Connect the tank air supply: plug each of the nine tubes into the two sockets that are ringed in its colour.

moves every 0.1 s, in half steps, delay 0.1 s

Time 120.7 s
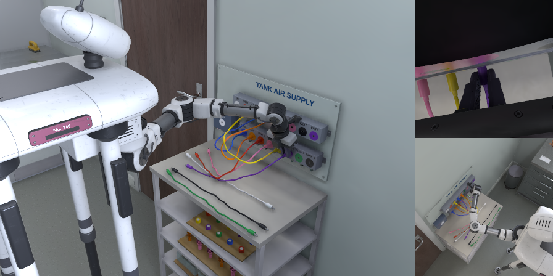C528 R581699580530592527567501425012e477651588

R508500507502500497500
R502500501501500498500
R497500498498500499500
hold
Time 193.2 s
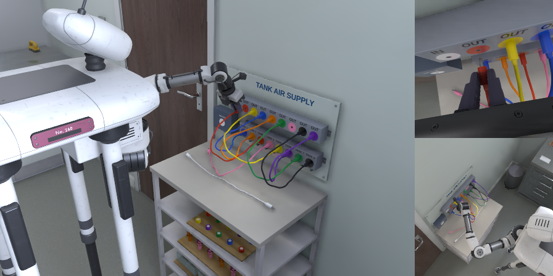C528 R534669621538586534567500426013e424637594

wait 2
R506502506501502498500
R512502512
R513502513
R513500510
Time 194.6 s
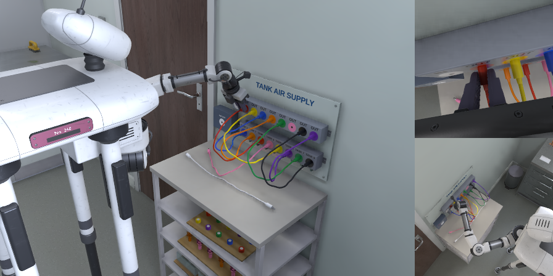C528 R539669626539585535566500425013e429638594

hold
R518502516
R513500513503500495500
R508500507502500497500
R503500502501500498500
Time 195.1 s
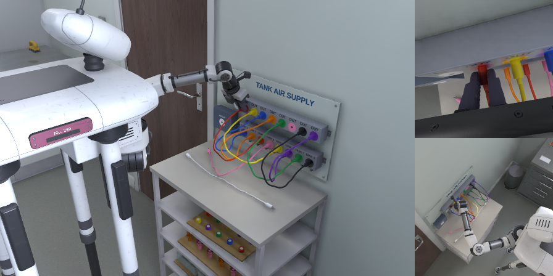C528 R539669626539585535566501425013e429638595

R499500497500500500500
R498500496
hold
hold
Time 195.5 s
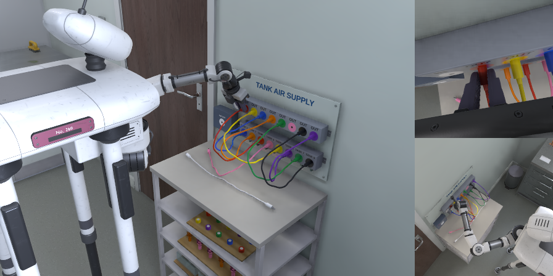C528 R539669626539585535567501425013e429638595

R499500497497500501510
R498500496497500501509
hold
hold
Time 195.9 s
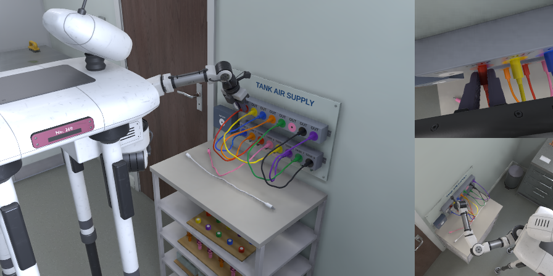C528 R539669626539585535567500425023e429638595

hold
hold
R497492498
R487474490
R468458488500496500500e473474491
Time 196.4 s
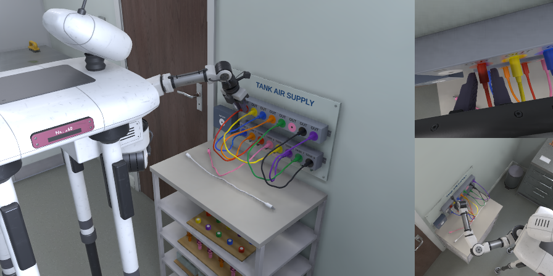C528 R538668625539586534567500425022e428637594

R443448494500488500500e457466486
R419456507500478500500e440474483
R401478525500470500500e432484480
R403516537500464500500e434498481
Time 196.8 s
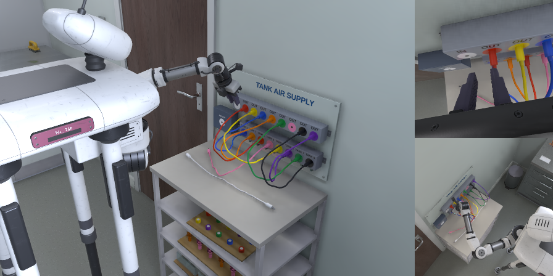C528 R528659625536585538573500431022e420632592

R418554539500462500500e447514487
R442586535499462502500e467528497
R465602530499462502500e490534505
R479608527500462500500e505538510
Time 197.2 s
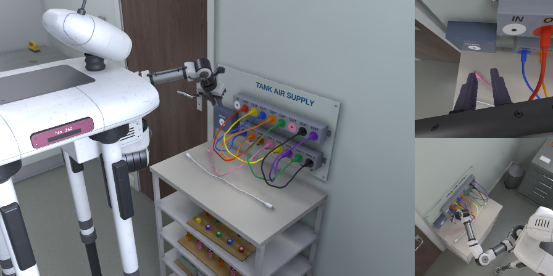C528 R510669632524585546588500453022e409635589

R484612523500462500500e512540512
R484608523500464500500e516542512
R484604523500466500500e521546512
R486598520500468500500e523548512
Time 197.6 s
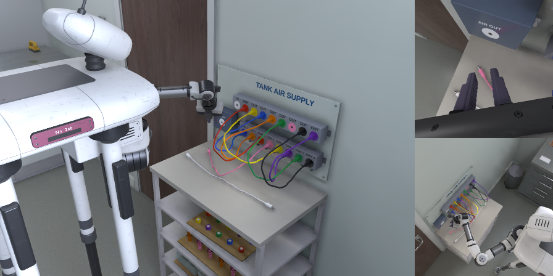C528 R506692637511585551598500479022e411643591

R487590518500470500500e524544510
R489580514500474500500
R491570511500478500500
R493560508500484500500e514526504
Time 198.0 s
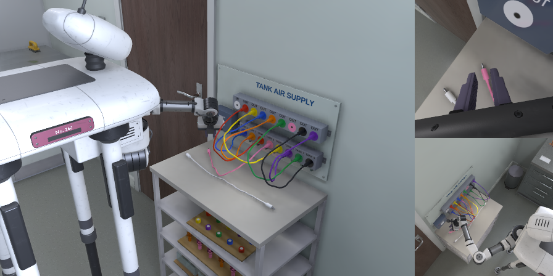C528 R503713642498586552600500503022e416655594

R494550506500492500500
R497538505500496500500
R499528502
R500518500
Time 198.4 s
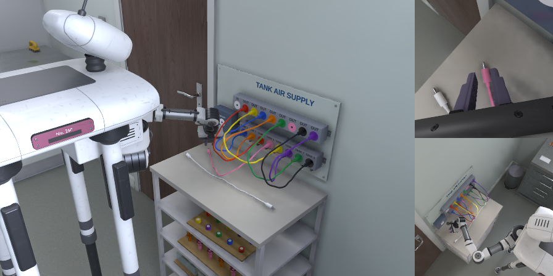C528 R502722643495586551600500509022e417658594

R500510500
hold
hold
hold
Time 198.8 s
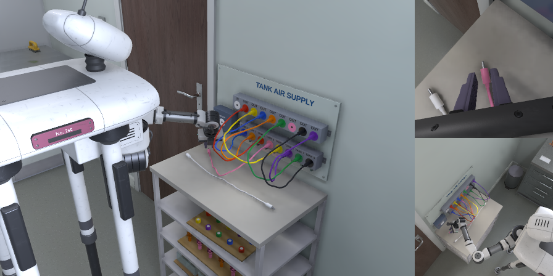C528 R502725643495586552600500509022e418660594

R500512500
R500526500500502500500
R499532502
R499526502e503510499
R500520500e504502500
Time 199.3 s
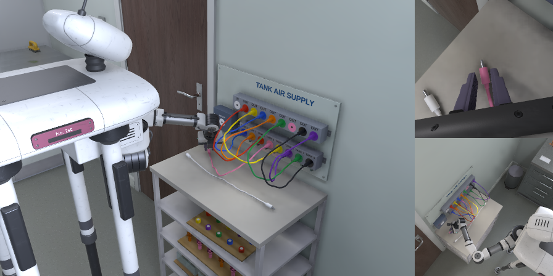C528 R502730643496586551600500508022e418663594

R501516498e504504500
hold
hold
hold
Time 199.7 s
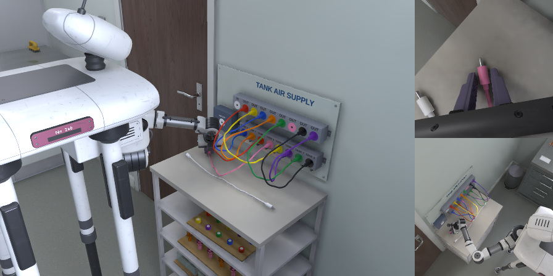C528 R502733643496586551600500508022e418663594

hold
hold
R500500500500500500478
hold
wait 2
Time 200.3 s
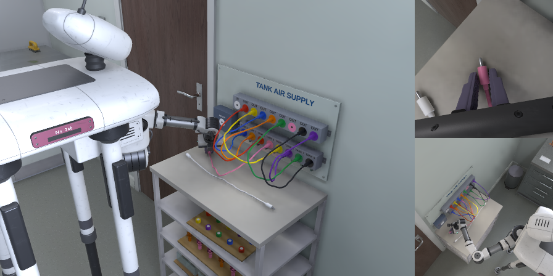C528 R502732643496586552600500508013e418663594

hold
hold
R498490499
R493472496
R481462481
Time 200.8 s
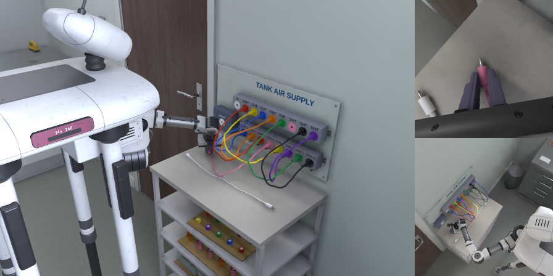C528 R502731643496586552600500508013e418663594

R463466461e455478489
R453464446e442476484
R453452434500502500500e441470481
R462440428500506500500e446464481
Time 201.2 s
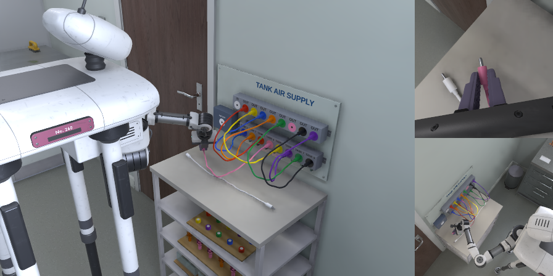C528 R494723634496585552600500508013e409659592

R465432426499510502500
R472424427497514501500
R473420428497518501500e449450472
R482422426500518500500
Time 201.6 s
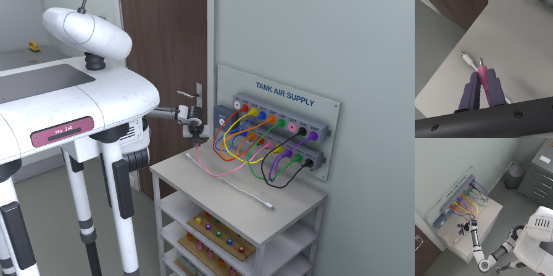C528 R486705617502586552600500498013e395648585

R494424421500518500500
R512428418500520500500
R528432419499520502500e519460504
R545438417499520502500e542456516
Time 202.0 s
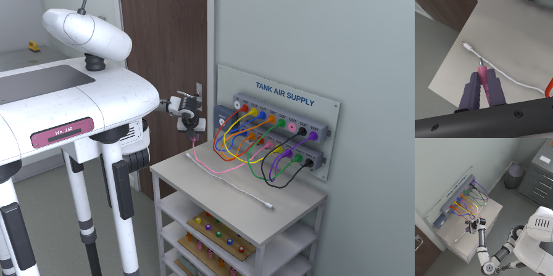C528 R487692602508585552599500485013e392642583

R558444418500518500500e558458523
R566450421498518499500e571464526
R568450422498520499500e579466524
R567450424500520500500e584462520
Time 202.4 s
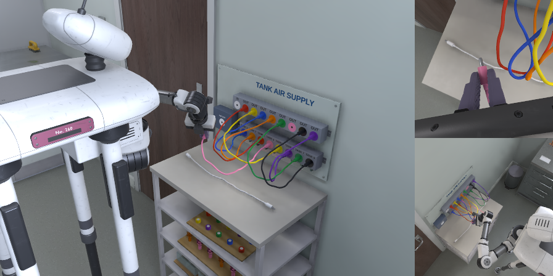C528 R501679583515586549595500470013e408632588

R568452422500520500500e589460514
R568452422498520499500e591460508
R567452424498520499500e591460501
R571452428500520500500
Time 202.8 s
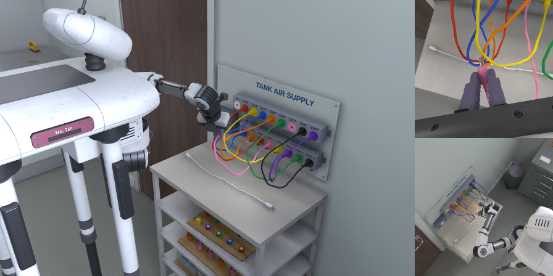C528 R515668567522586547590500457013e427623590

R581456435500520500500
R592460452500520500500
R601470479500520500500e582484488
R605480505498518499500e568496492
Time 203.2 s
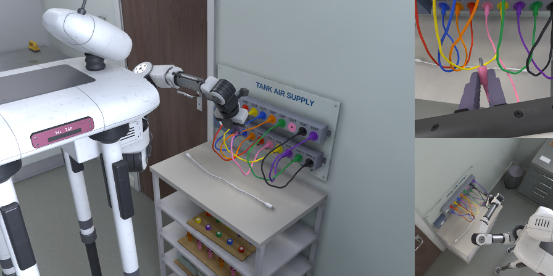C528 R534660557528586543583501444013e447617588

R606490526499518497500e556510496
R602498540501520498500e548518498
R599500545501520498500e545522499
R590504545501516498500e543520498
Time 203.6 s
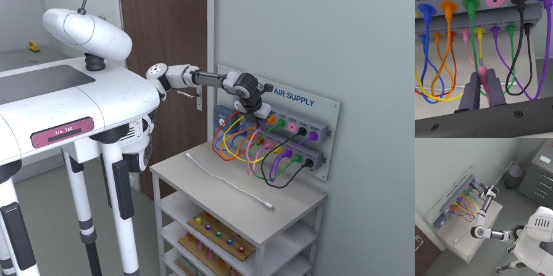C528 R553659562533586539576500435013e456619587

R580510541501514498500e539520498
R568516539501514498500
R557522534501512498500
R544528529
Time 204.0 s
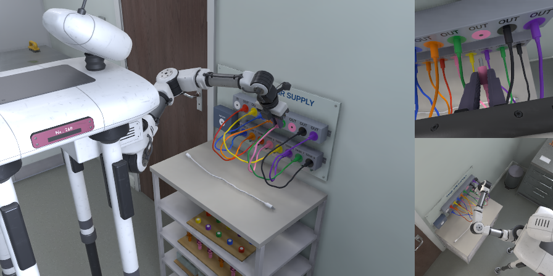C528 R570662571538586535568500427013e467625587

R532532521500504500500
R520530517
R513524513
R508516507e502504501
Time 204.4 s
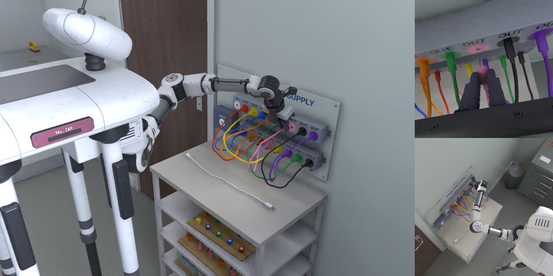C528 R575667574538586534567500425013e469628587

hold
hold
hold
hold
hold
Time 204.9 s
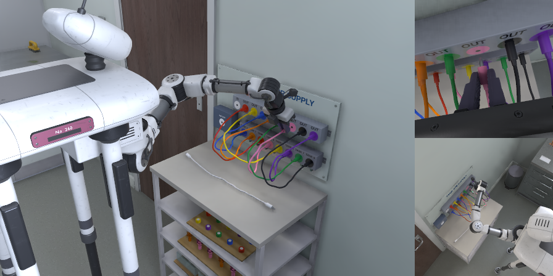C528 R576669575538586534567500425013e470629587

R506502506
R510502511497500501500
R512502512
R512500512
R513500513
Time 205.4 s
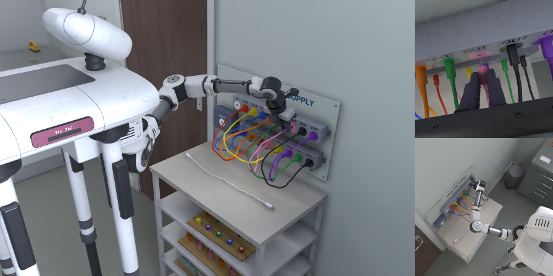C528 R578669577538586533566499425013e471629587

R515500514503500499500
R518502516504500498500
R519502519
R519502519503500495500
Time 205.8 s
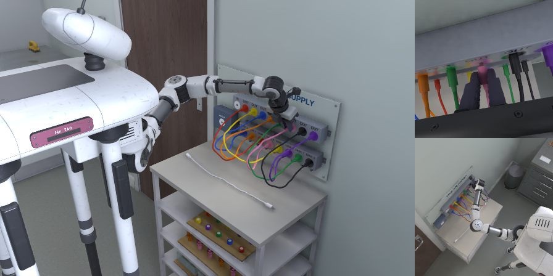C528 R580669579538586534567500425013e473630586

R523502521
R520502517
R520502517
R519502519504500493500e501496498
